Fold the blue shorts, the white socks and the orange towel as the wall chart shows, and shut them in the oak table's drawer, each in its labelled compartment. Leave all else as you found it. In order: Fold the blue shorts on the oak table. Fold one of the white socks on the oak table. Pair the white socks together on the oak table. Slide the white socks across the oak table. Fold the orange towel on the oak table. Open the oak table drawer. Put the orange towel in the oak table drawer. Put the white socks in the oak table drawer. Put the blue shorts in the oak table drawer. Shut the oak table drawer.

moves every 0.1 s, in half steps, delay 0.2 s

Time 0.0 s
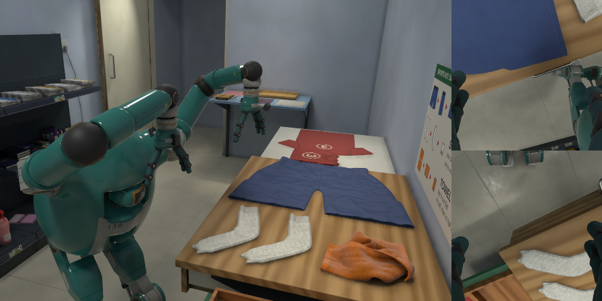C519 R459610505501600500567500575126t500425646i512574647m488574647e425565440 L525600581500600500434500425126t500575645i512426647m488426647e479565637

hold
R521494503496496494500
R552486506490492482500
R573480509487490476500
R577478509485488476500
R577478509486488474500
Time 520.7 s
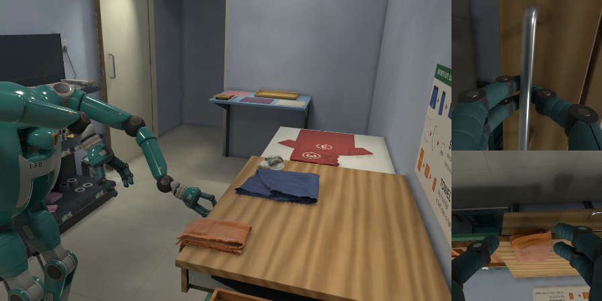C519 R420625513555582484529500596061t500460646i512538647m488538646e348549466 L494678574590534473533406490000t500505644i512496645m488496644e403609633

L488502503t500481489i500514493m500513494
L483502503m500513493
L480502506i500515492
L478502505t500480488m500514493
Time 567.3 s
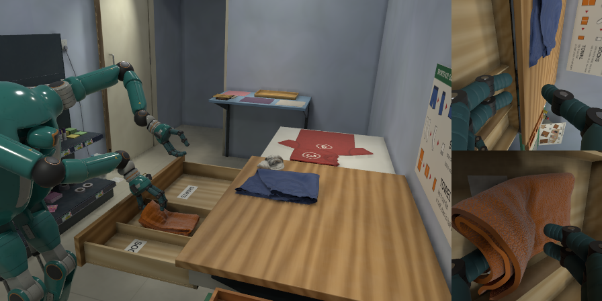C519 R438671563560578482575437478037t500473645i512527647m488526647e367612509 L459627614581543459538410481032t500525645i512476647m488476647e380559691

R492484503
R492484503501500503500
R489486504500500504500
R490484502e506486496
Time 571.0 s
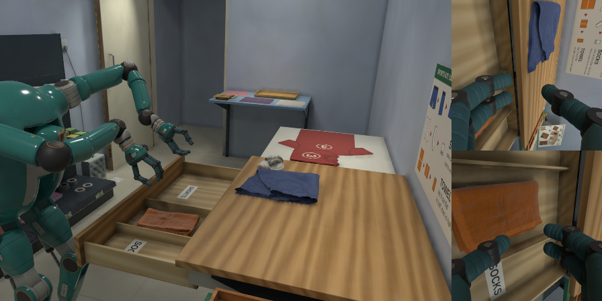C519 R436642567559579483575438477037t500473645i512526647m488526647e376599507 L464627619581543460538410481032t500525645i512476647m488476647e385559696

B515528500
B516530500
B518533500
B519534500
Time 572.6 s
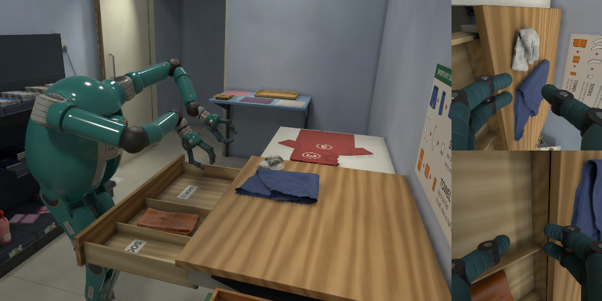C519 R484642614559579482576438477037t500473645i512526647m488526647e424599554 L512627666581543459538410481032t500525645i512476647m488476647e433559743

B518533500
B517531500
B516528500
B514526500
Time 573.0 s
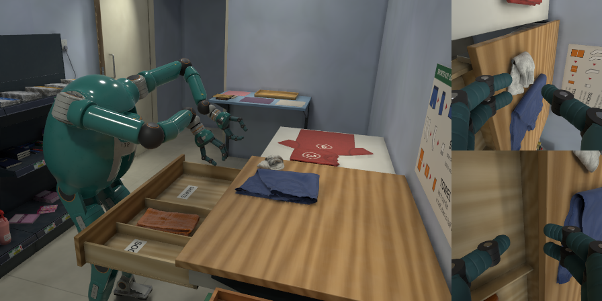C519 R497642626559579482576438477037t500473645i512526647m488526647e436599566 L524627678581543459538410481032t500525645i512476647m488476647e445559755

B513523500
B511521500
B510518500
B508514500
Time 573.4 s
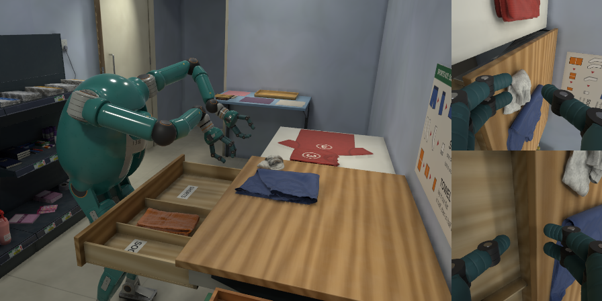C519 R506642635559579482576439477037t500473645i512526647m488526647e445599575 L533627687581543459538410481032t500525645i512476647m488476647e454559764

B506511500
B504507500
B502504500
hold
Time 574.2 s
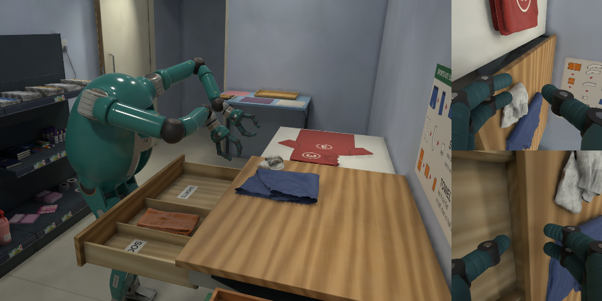C519 R512642641559579482576438477037t500473645i512526647m488526647e452599581 L539627693581543459538410481032t500525645i512476647m488476647e461559770

R483494479 L503498479504498511500t500507500i500493500m500492500
R464488458499500497500 L503496460509496524500t500516500i500484500m500484500
R458486448498500495500 L502494446512494527500t500521500i500479500m500479500
R458488448 L503494449512494527500
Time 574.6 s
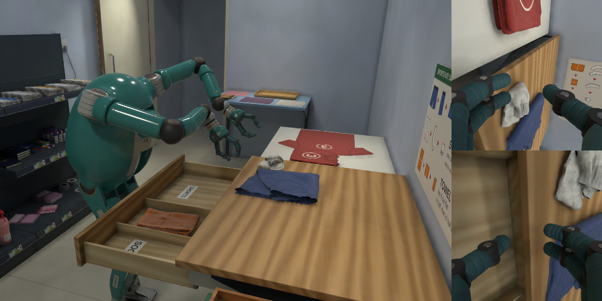C519 R511642640559579482576438478037t500473645i512526647m488526647e451599580 L540627692580545460541411480035t500526645i512475647m488475647e462558769

R459488451499500497500 L504496453511494529500e532460440
R459488451500500496500 L504496453511494529500e530466439
R459488451497500497500e477492448 L504496451511494529500i500499500e529472436
R459488451497502497500e476488452 L505494450511494529500e527476435
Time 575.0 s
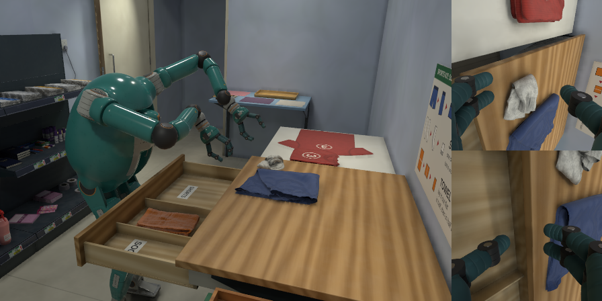C519 R501638627562576482573435478037t500473645i512526647m488526647e447599567 L540626680569566469561425475075t500547646i512455647m488455647e469549756

R459484451 L505492450512494527500e524480436
R457490450499500497500 L503498451512494527500e523484434
R459488451499500497500 L504498451511494529500
R459486451498500495500 L505494450511494529500
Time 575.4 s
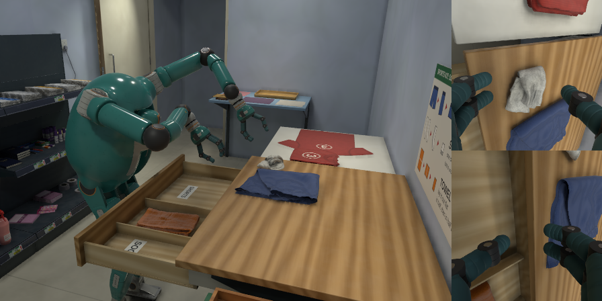C519 R492635617564575481571433479037t500473645i512526647m488526647e441597556 L541625670555581478576441472076t500547645i512454647m488454647e475544743

R459486451 L504494451511494529500
R459488451499500497500 L504496451510496526500
R459488451499500497500e456482452 L506496452510496526500
R462490454499500497500e456480456 L505496454510494526500
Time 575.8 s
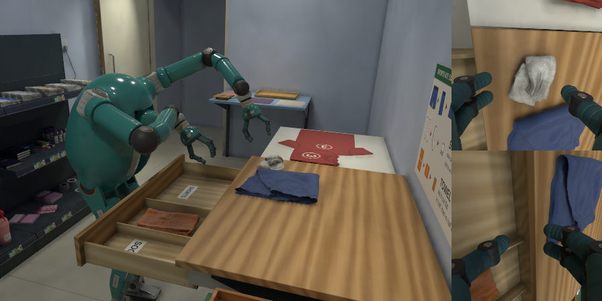C519 R483633606566572481569431479037t500473645i512526647m488526647e434596545 L542625659537592487587461471076t500547645i512454647m488454647e480543727

R476492471 L502498470506496516500
L500500489502500505500
hold
hold
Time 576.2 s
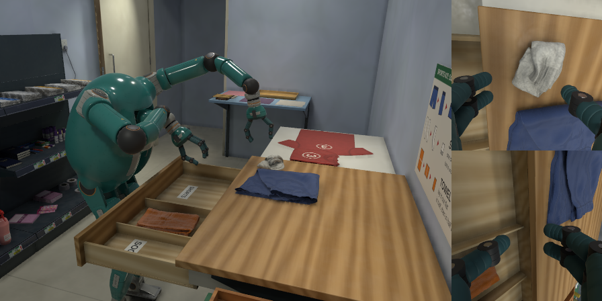C519 R476631598568571481568430480037t500473645i512526647m488526647e425593536 L542624651523597493593476472076t500547645i512454647m488454647e484547713

hold
hold
R501500498
R501500498
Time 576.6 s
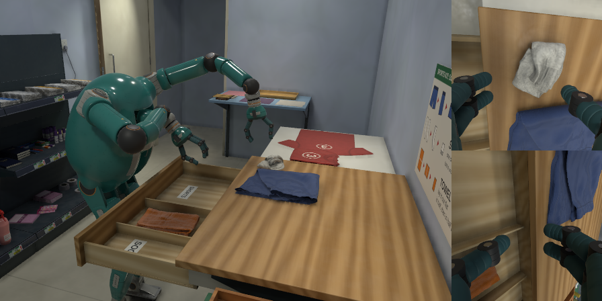C519 R477631598567571480568430480037t500473645i512526647m488526647e425593536 L542624651523597493593476472076t500547645i512454647m488454647e484548713

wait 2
L504516500501500503500
L506534501
L509542500502500505500
L511540500e507522484
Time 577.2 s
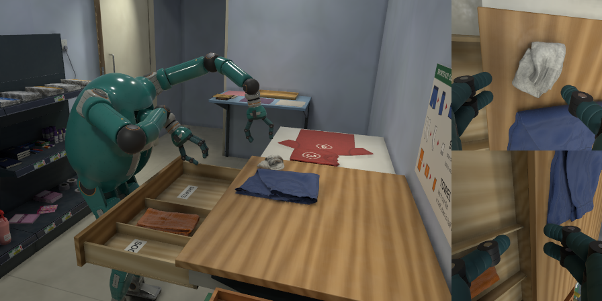C519 R477631598568571480568430480037t500473645i512526647m488526647e425593536 L543625652523597493593476472076t500547645i512454647m488454647e484549713

L509540500500500504500
L508540501500500504500
L509540500502500505500
R500500500 L509538500
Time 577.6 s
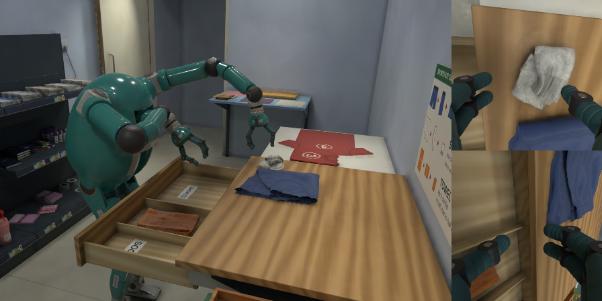C519 R477631598568571480568430480037t500473645i512526647m488526647e425593536 L544634652519598494594480472076t500547645i512454647m488454647e486554710

L504528500
L502516501
L500510500
L500512500
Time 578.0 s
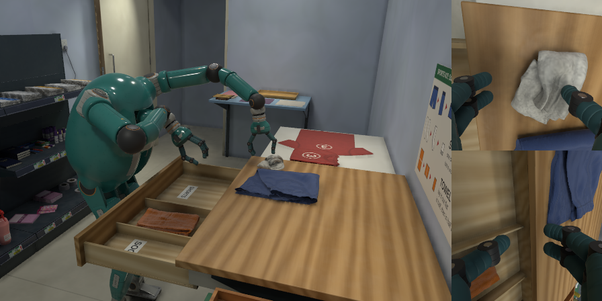C519 R477631598567571480568430480037t500473645i512526647m488526647e425593536 L546642652517598495594483471076t500547645i512454647m488454647e488560708

L500510500
L500510500
L500510500
L500510500
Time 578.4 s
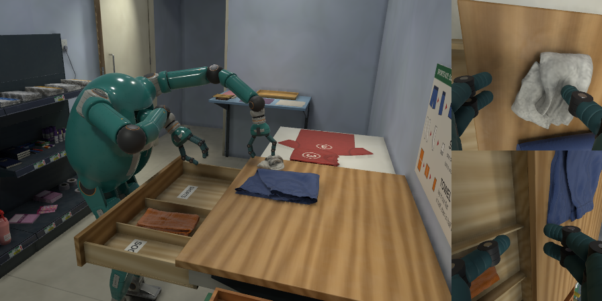C519 R477631598567571480568430480037t500473645i512526647m488526647e425593536 L546644652517598495594482471076t500547645i512454647m488454647e488561708

L500510500
L500510500
hold
hold
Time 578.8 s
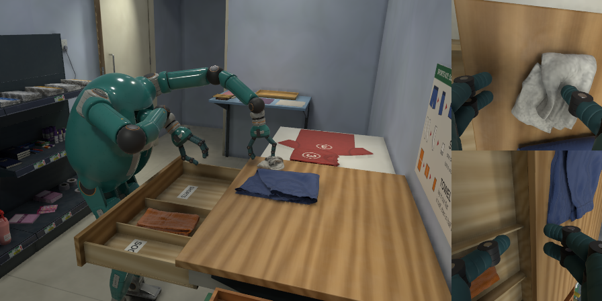C519 R477631598567571480568430480037t500473645i512526647m488526647e425593536 L546646652517598495594482471076t500547645i512454647m488454647e488563707

hold
hold
hold
L499500502
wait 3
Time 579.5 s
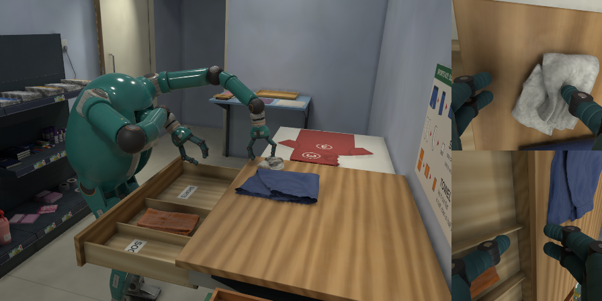C519 R477631598567571480568430480037t500473645i512526647m488526647e425593536 L546647652517598495594482471076t500547645i512454647m488454647e488563707

L500502500501500503500
L500504500502500505500
L501504498502500505500
L498504499
L493502501e499492497
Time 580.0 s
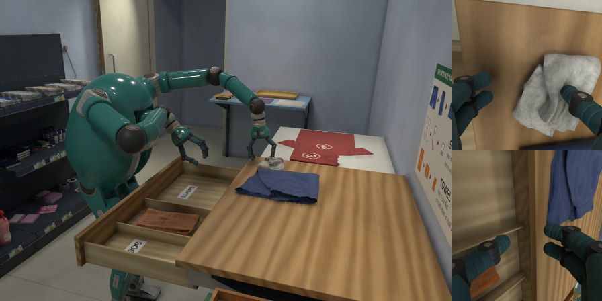C519 R477631598567571480568430480037t500473645i512526647m488526647e425593536 L546648652515599495595484471076t500547645i512454647m488454647e488564707

L486502502
L484498502
L483502503
L485500504
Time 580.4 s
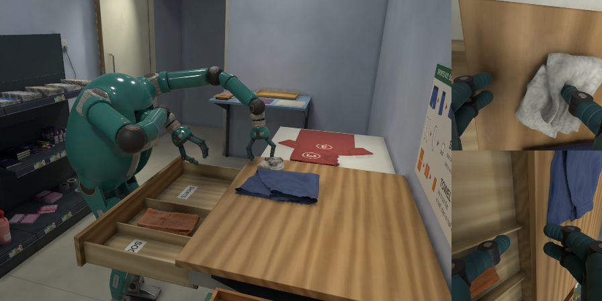C519 R477630598568571480568430480037t500473645i512526647m488526647e425593536 L544648652514599496595485471076t500547645i512454647m488454647e488563706

L483500503
L483500503
L483500503
L483500503
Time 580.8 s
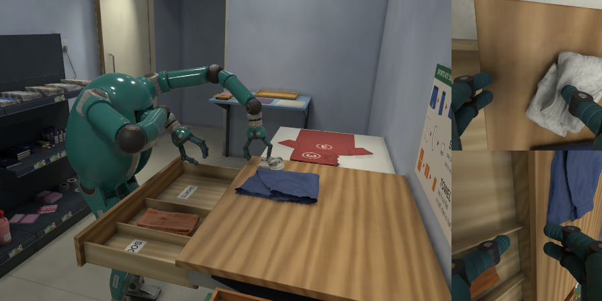C519 R477631598567571480568430480037t500473645i512526647m488526647e425593536 L541648653514599496595485471076t500547645i512454647m488454647e488561709

L483500503
L483502503
L485502504498498499500
L490500502
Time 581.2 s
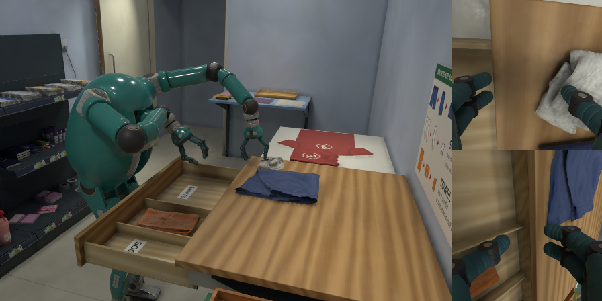C519 R477631598567571480568430480037t500473645i512526647m488526647e425593536 L537648653514599496595485471076t500547645i512454647m488454647e487559711

L496498500500500500500
hold
L501500498
hold
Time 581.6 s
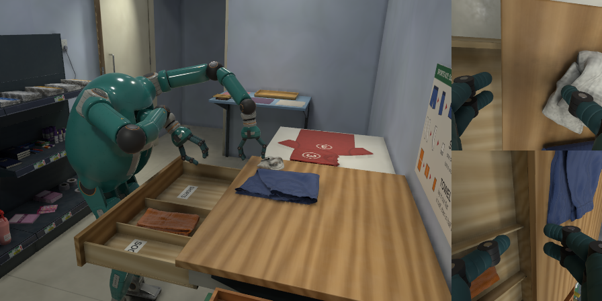C519 R477631598568571480568430480037t500473645i512526647m488526647e425593536 L535648654515599495595485472076t500547645i512454647m488454647e487558713

L500492500
L500484500501500503500
L503480499e498488495
L503482499501500503500
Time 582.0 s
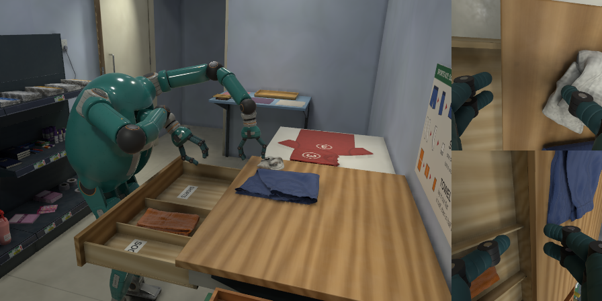C519 R477631598567571480568430480037t500473645i512526647m488526647e425593536 L535648654515599496595485472076t500547645i512454647m488454647e487558713

L503482499501500503500
L504480500501500503500
L512486499501500503500
L522490495502500505500
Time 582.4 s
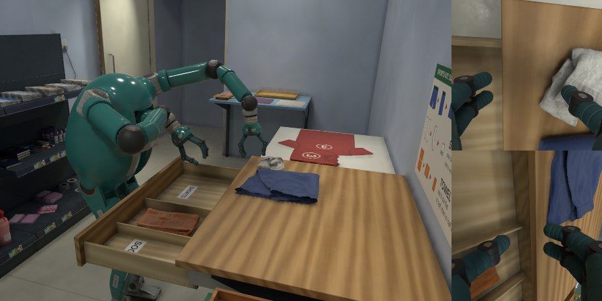C519 R477631598567571480568430480037t500473645i512526647m488526647e425593536 L535644654513599496595487472076t500547645i512454647m488454647e487556712

L527494494502500505500
L527494493500500504500
L527494494500500504500
L526492496501500503500
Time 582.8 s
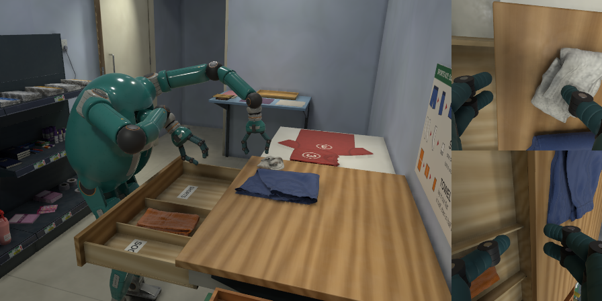C519 R477631598567571480568430480037t500473645i512526647m488526647e425593536 L539641653509600497595490472076t500547645i512454647m488454647e487558709

L515496496
L505500498502500501500
L500500500
hold
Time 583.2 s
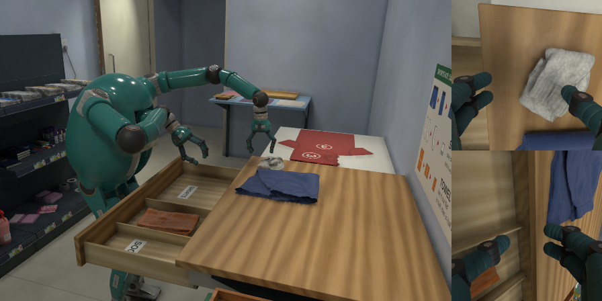C519 R477631598567571480568430480037t500473645i512526647m488526647e425593536 L544640652507600498596493472076t500547645i512454647m488454647e488562705

hold
L500506500
L500514500
L501520498499500502500
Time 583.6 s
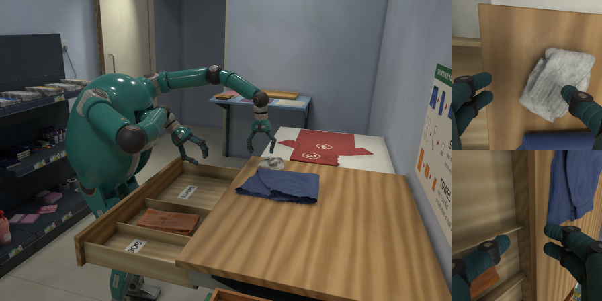C519 R477631598568571480568430480037t500473645i512526647m488526647e425593536 L544640652507600498596493471076t500547645i512454647m488454647e488562704

L501518498
L500518500501500503500e499508488
L500518500
L501514498
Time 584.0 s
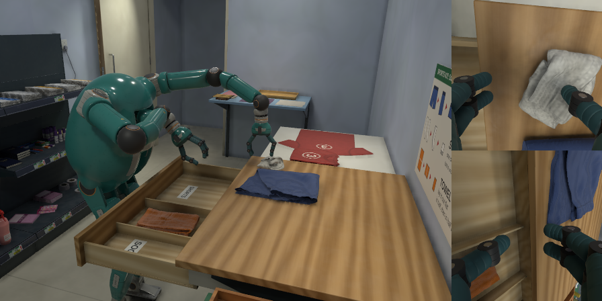C519 R477631598567571480568430480037t500473645i512526647m488526647e425593536 L544644652506600498596494472076t500547645i512454647m488454647e488564704

L500514500
L500508500
L500508500
L498510499
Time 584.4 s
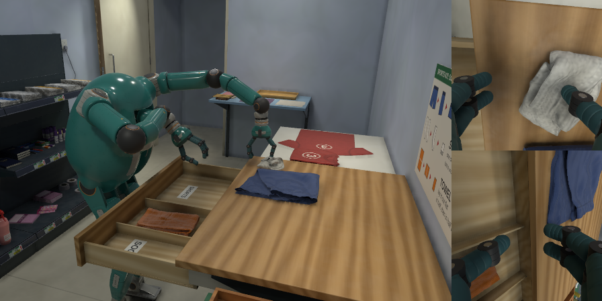C519 R477631598567571480568430480037t500473645i512526647m488526647e425593536 L544647652505600498596495471076t500547645i512454647m488454647e488566702

L500510500
hold
hold
hold
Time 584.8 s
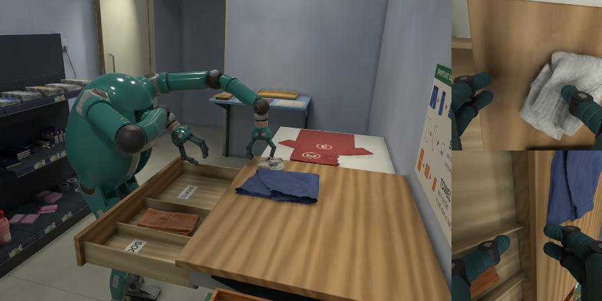C519 R477631598567571480568430480037t500473645i512526647m488526647e425593536 L544648652505600498596495471076t500547645i512454647m488454647e488567702

L500502500
L500506500
hold
hold
hold
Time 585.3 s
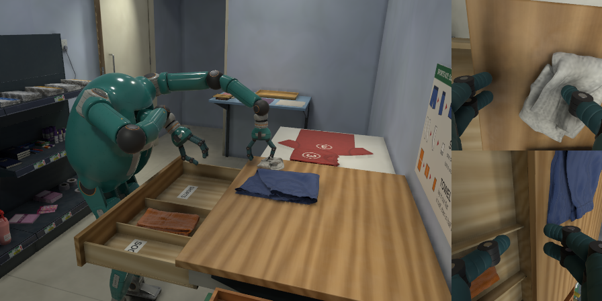C519 R477631598567571480568430480037t500473645i512526647m488526647e425593536 L544649652505600498596495471076t500547645i512454647m488454647e488568702

hold
hold
L500504500
L500506500t500499500
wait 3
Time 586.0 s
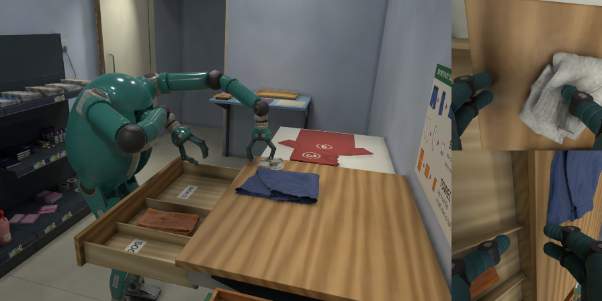C519 R477631598567571480568430480037t500473645i512526647m488526647e425593536 L544650652505600498596495471076t500547645i512454647m488454647e489568702

hold
L500504500
L500506500
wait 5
L495502502
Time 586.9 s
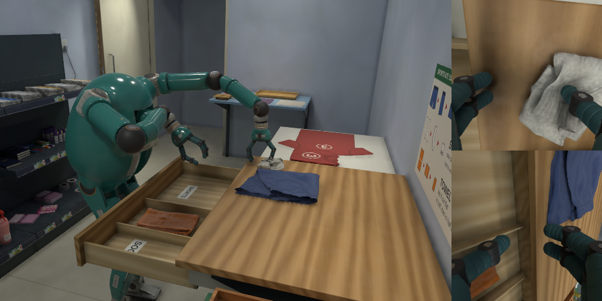C519 R477631598567571480568430480037t500473645i512526647m488526647e425593536 L544651652505600498596494471076t500547645i512454647m488454647e489568702

L492502503
L489502504
L492500503
L490500502501500503500
L490502502
